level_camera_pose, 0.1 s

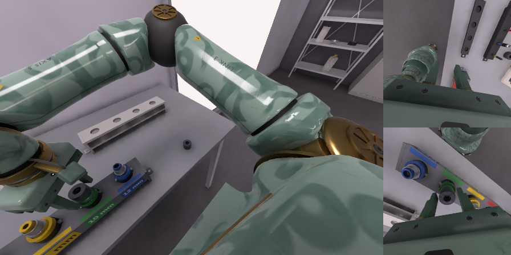R -262 319 100, 0 100 0, 5 0 -100, 47. L -433 258 -217, 0 100 0, -68 0 74, 35. Base. Head -46 46. Camera 1310, 0 72 70, 100 0 0
R435580275500600500505500400047 L392564196500600500432500574035 B500500500 E500500

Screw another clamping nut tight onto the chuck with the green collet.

R435580275500600500504500400007
